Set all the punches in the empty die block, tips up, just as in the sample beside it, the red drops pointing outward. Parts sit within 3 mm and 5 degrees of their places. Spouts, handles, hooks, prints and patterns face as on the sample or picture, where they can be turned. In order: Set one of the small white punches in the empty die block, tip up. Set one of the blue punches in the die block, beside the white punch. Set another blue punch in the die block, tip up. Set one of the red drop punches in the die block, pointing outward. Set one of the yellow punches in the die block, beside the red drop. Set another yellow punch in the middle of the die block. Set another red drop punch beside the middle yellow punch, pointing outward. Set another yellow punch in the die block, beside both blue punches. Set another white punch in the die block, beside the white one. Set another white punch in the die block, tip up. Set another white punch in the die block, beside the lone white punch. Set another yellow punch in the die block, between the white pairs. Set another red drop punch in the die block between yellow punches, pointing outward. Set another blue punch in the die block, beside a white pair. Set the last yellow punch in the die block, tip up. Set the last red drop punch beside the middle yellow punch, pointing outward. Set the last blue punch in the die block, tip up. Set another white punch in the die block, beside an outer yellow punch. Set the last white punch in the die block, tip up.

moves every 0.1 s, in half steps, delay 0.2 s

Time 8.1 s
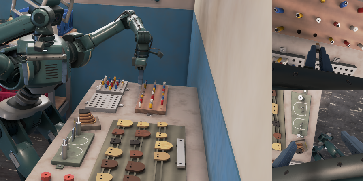C519 R430598547500600499404500471110e364575557 L511634671500600500489500401010e494573744

L406498444e492470451
L404498444e489472442
L406498444e486472438
L406498444
L404498442
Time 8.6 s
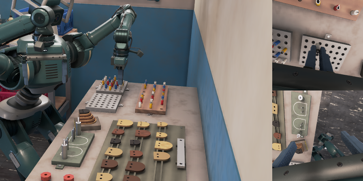C519 R430598547500600499404500471110e364575557 L487632657500600500489500401010e491565732

L408500444
L423504452e474480436
L440514464
L461532477
L475544487
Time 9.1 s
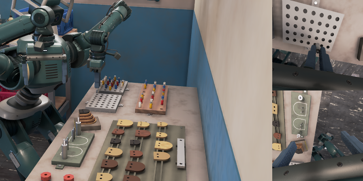C519 R430598546500600499404500471110e364575557 L463632644500600500489500401010e485558714

L491542495
L498532500
L500518500
hold
hold
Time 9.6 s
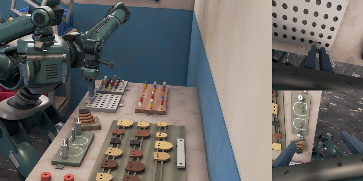C519 R430598547500600499404500471110e364575557 L458642641500600500489500401010e484560706

hold
L502502500
L500506496
L501508494
L500510496
L500510498
L498512500
